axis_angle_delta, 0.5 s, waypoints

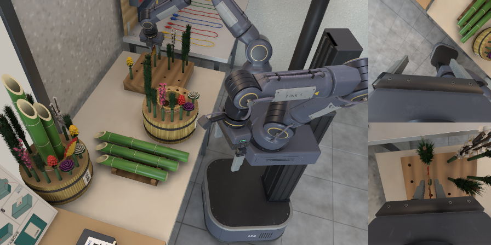R 511 -450 162, -11 -29 -95, -94 34 0, 24. L 296 403 433, 3 1 -100, 26 -97 0, 110. Base. Camera 465 936 1142, -6 -67 -74, -100 5 3

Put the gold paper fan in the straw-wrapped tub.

right position: 0.0 0.0 0.0; rotation: -0.97 -0.22 0.08 0.2; gripper: 1.8
left position: 0.0 0.0 0.0
base: 0.0 0.0 0.0
